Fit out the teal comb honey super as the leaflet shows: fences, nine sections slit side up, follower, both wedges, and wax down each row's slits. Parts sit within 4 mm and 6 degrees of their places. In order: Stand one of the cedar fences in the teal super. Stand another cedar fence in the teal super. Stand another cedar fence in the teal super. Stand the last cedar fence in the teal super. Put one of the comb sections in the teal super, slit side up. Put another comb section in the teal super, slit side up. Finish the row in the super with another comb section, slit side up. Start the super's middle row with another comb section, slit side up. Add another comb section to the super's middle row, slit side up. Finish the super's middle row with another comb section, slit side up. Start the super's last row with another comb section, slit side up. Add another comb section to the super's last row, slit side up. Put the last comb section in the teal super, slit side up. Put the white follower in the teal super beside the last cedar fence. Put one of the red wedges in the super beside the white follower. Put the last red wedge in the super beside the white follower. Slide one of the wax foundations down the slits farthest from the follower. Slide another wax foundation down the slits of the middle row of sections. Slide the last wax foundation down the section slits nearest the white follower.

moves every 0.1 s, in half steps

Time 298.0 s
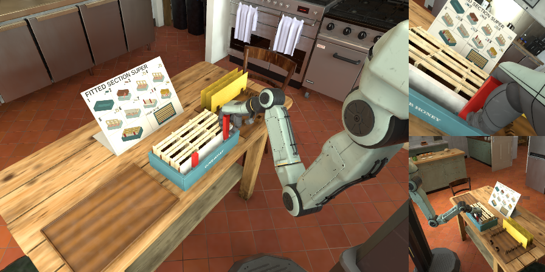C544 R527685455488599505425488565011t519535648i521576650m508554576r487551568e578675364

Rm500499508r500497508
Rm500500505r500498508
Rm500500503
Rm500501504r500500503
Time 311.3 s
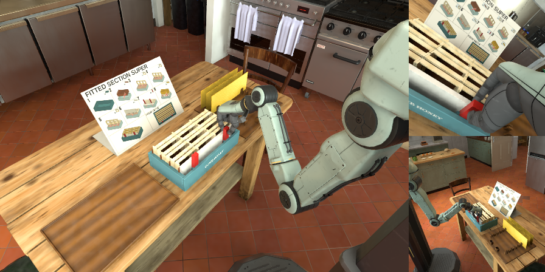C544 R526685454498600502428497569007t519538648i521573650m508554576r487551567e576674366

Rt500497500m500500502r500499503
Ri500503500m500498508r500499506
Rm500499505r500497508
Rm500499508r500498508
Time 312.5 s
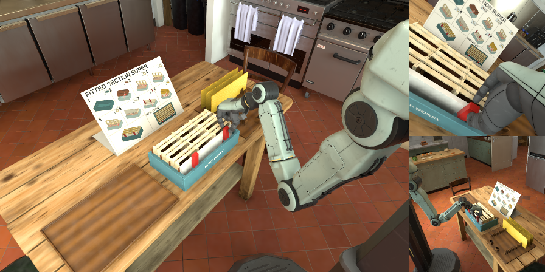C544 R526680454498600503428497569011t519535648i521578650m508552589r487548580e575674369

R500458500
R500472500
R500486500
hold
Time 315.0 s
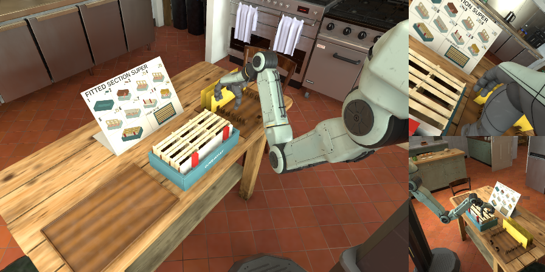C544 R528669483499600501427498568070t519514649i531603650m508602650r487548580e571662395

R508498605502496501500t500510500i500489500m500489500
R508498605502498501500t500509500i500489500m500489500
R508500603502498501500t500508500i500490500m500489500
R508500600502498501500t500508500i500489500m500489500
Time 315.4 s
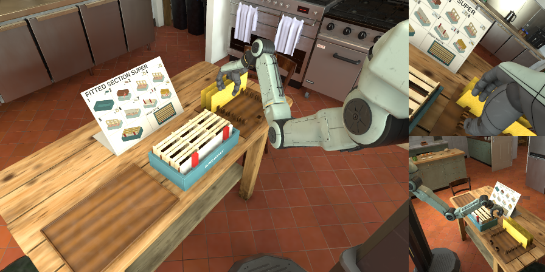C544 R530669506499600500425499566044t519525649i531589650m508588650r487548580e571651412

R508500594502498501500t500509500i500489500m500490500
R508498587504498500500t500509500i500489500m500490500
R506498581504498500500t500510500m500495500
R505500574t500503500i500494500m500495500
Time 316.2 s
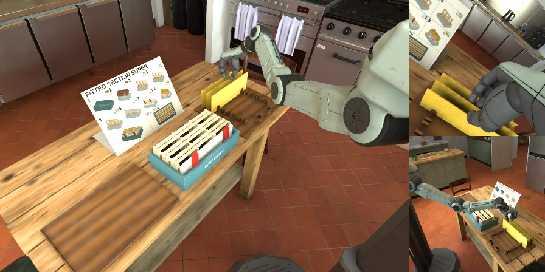C544 R532669535499600500424499565015t520539648i531573650m508574650r487548579e571622434

Rt500502500i500498500m500498500r499500500
Rt500504499i499497499m500497499r500500499
Rt499500500i500500499m500499500r501500501
Rt500499500i500501500
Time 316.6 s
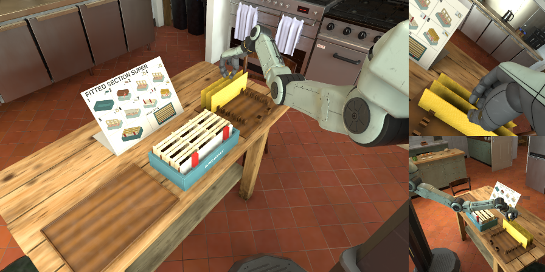C544 R532669535499600501424498565011t519541648i530571649m508572649r487548579e571622434

Rm500501501r500500501 B508500500
B521500500
B534500500
B541500501
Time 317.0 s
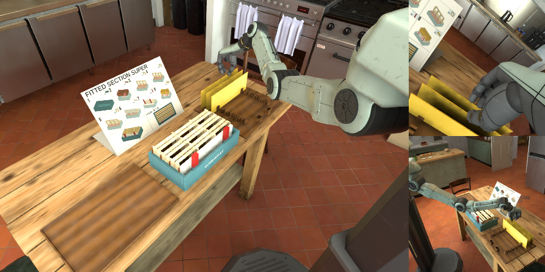C544 R529668545499600502424498565014t520539648i531573650m508573650r486548580e568622442

B541500501
R500498500 B534500500
B521500500
hold
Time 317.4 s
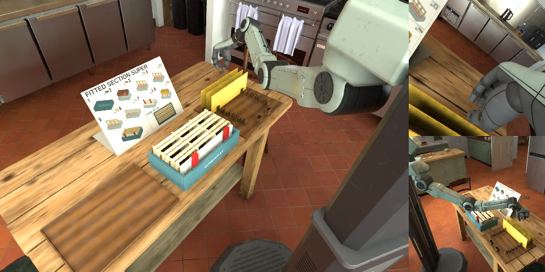C544 R524669558499600501424499565014t520539648i531573650m508573650r486548580e564621456

hold
hold
hold
hold
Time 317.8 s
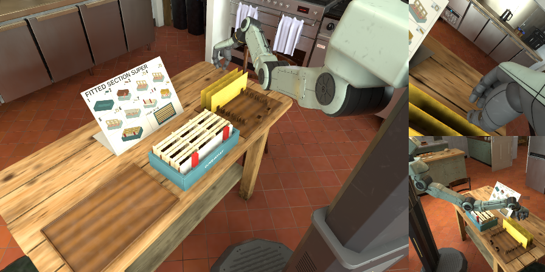C544 R524669557499600501424498565014t520539648i531573650m508573650r486548580e564622456

hold
hold
hold
hold
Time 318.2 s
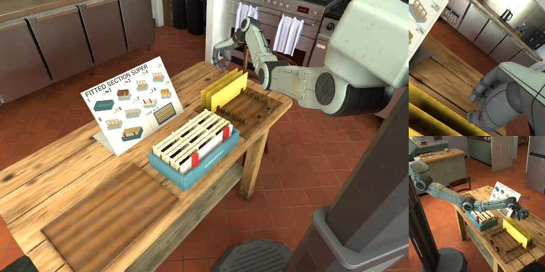C544 R524668557499600501424498565014t520539648i531573650m508573650r486548580e564622456

hold
R500498500
R500486500e500486500
R500474500e500472500
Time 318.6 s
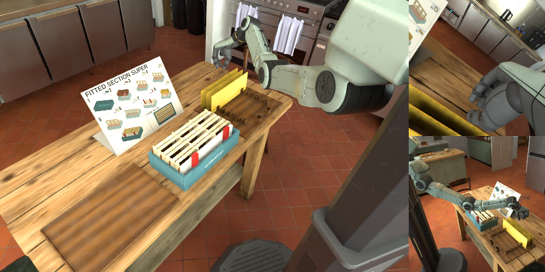C544 R524666557499600501424498565014t520539648i531573650m508573650r486548580e564621456

R500472500e500470500
R501484498e500484500
hold
hold
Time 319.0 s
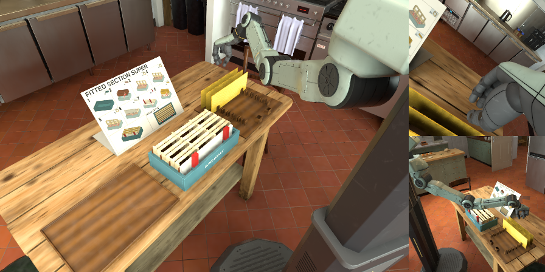C544 R525664557499600501424498565014t520539648i531573650m508573650r486548580e564617456

hold
hold
R500508500
R500522500
R500538500
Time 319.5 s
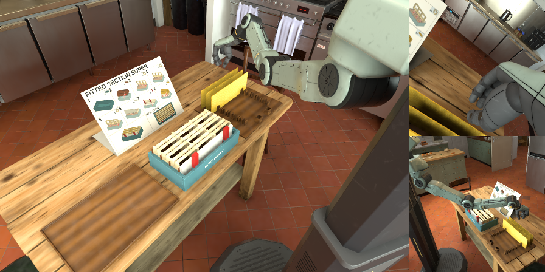C544 R525666557499600501424498565014t520539648i531573650m508573650r486548580e564617456

R500548500
R501554498
R501552498
R502540501
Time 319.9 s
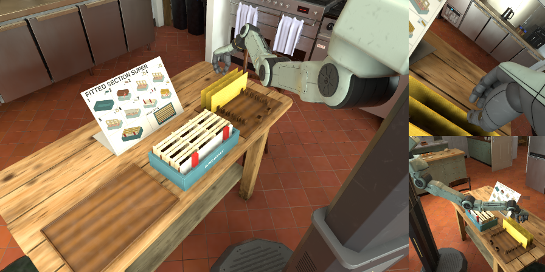C544 R525676556499600501424498564014t520539648i531573650m508573650r486548580e564618455

R502526501
hold
R500502500
hold
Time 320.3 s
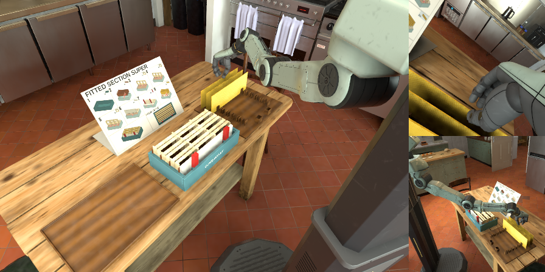C544 R525681557499600501424498565014t520539648i531573650m508573650r486548580e564618455

hold
R497512501
R496524500
R497530501
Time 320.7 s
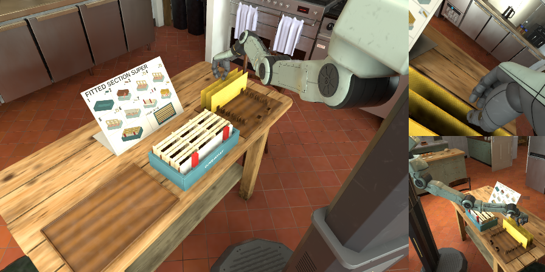C544 R524684557499600501424498565014t520539648i531573650m508573650r486548580e564617456

R499530502
R500522500
R500512500
R500504500
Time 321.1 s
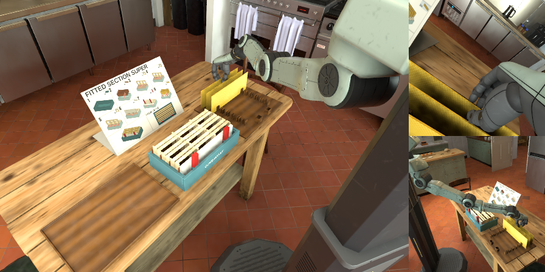C544 R524688557499600501424498565014t520539648i531573650m508573650r486548580e563614457

hold
hold
Rt500503500i500497500m500496500
R503500499t500505500i500495500m500494500
hold
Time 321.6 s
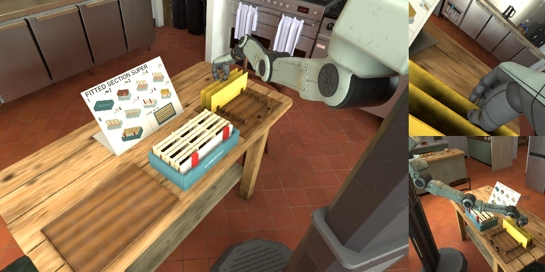C544 R524688557499600501424498565009t520542649i531570650m508569650r486548580e563614457

R504500497t500504500i500495500m500494499
R501500498t500504500i500495500m500494500
Rt500504500i500495500
Rt499500500i500499500m500500499
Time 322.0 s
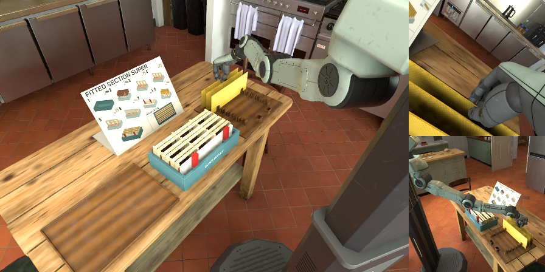C544 R525688557499600501424498565000t520545649i531564650m508564651r486548580e564615457

Rt500504498i499499499m500499498r500500498
Rr500500496
Rt501506498i500498499m500497499
R500496500r500500496
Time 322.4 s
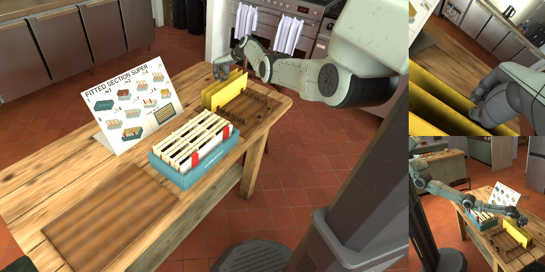C544 R525688557499600501424498565000t520546648i530564650m508564649r486548577e564615457

R500484500r500500497
R500468500r500501497
R500442500r500501498
R501420498
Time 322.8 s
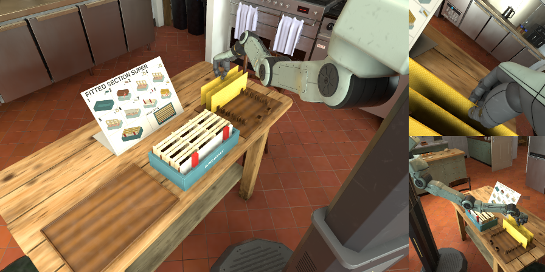C544 R525683557499600501424498565000t520546648i531564650m508564650r486549573e564618455

R499402497r500501498
R497400492
R489420474
R479446453
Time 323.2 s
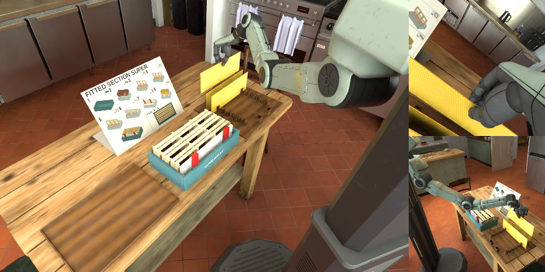C544 R524661554499600502424497565000t520546648i531564650m508564650r486550571e563621454

R474462442
R470476431
R464490421499500502500
R459498412
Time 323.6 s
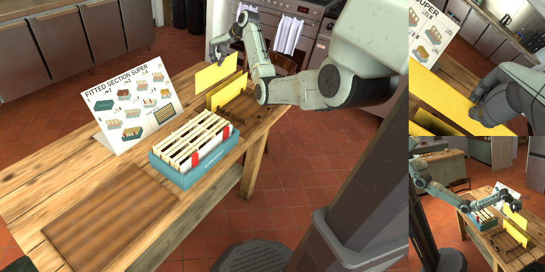C544 R517655539498600503424497565000t520546648i531564650m508564650r486550571e560633445

R457500404
R457502400
R455502399499500502500
R455502399
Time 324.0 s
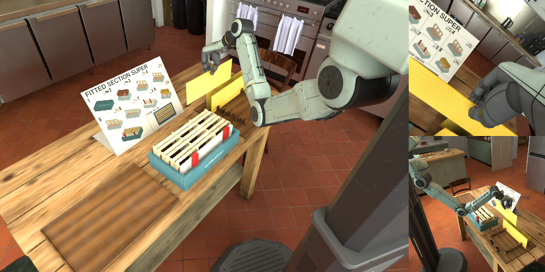C544 R508655518497600504424495565000t520546648i531564650m508564650r486550571e557646431

R455500399
R455500399
R452502400500498500500
R454502400
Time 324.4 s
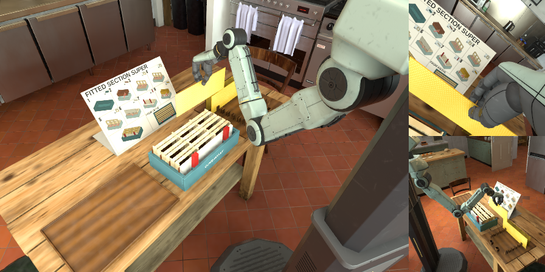C544 R498655496497600505424494565000t520546648i531564650m508564650r486550571e553655417

R455502399499500502500
R455500399
R455500399
R457502404
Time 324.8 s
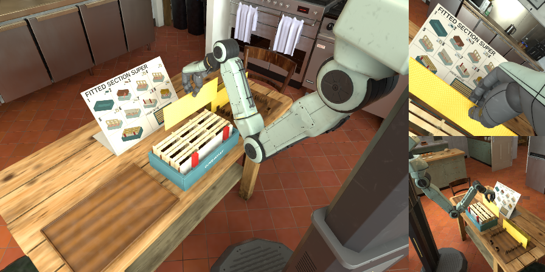C544 R489655474496600505424493565000t520546648i531564650m508564650r486550571e551661404

R460506415
R471510438500498500500
R482514460
R492512480
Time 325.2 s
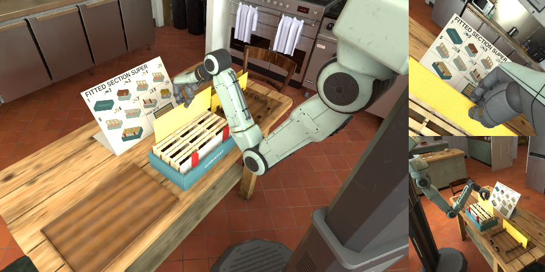C544 R482657459496600506424493565000t520546648i531564650m508564650r486550571e550664396

R498506495497500501500
hold
hold
R500500500
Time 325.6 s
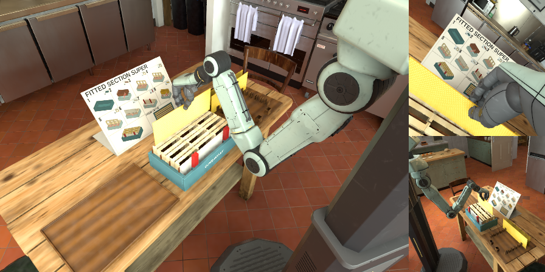C544 R482658459495600504424494565000t520546648i531564650m508564650r486550571e550664395

R500502500502498501500
R500506500504496502500
R501510498504496502500
R501512498
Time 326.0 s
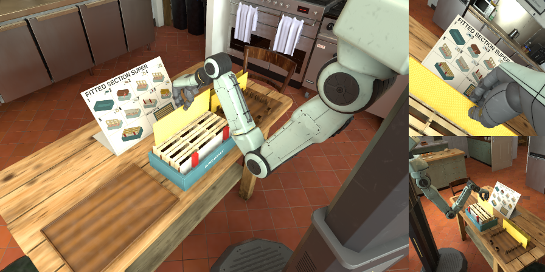C544 R482659459494600506423492563000t520546648i531564650m508564650r486550571e552665394

R500512500502498501500t501504499m499496498
hold
hold
hold
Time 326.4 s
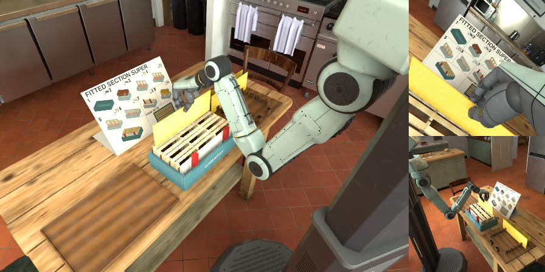C544 R482661459494600507422491562000t520546648i531564650m508563649r486550571e553665393

Rt501505499m500498499
R500500500498498499500
R500500500498496499500
R501500503497496501500
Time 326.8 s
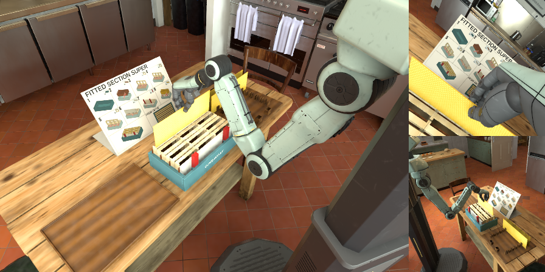C544 R482661459494600506421492561000t520546649i531564650m508563649r486550571e552665393

R502498501496496500500
R500498500
hold
hold
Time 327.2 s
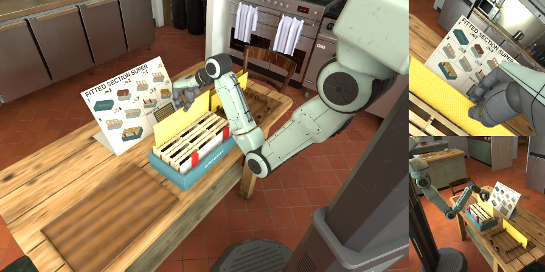C544 R482661459494600504420493560000t520546649i531564650m508563649r486550571e552665395

hold
R500504500
R500506500501500498500
R500508500
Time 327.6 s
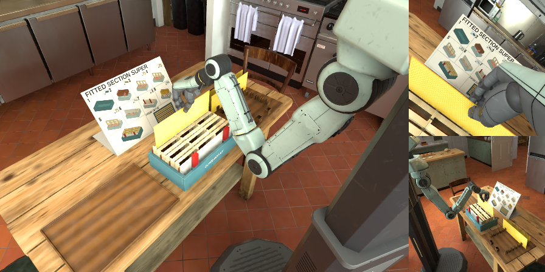C544 R482662459495600504420493560000t520546649i531564650m508563649r486550571e552665394

R500508500
R500510500
R500512500
R501510498
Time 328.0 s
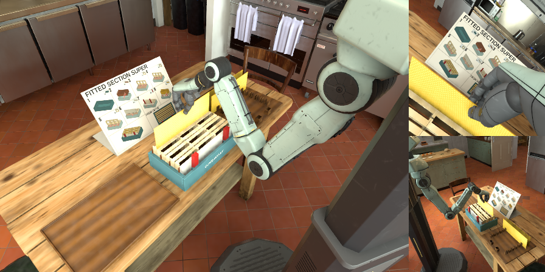C544 R482664459495600504420494560000t520546649i531564650m508563649r486550571e553665393

hold
R500500500
hold
hold
R500510500
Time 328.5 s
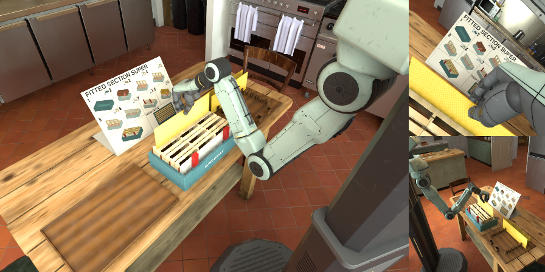C544 R482665459495600505420493560000t520546649i531564650m508563649r486550571e553666393

R500522500
R500540500
R502552501
R503560499
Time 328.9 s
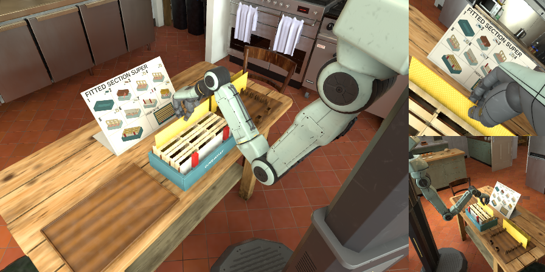C544 R482674459495600504420494560000t520546649i531564650m508563649r486550571e557667389

R501558498
R500544500
R500528500
R500518500
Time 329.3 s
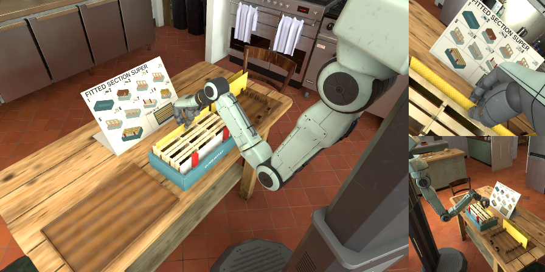C544 R482683459495600504420494560000t520546649i531564650m508563649r486550571e560669385

R500510500
R500504500
hold
hold
Rt500502500i500499500m500499500
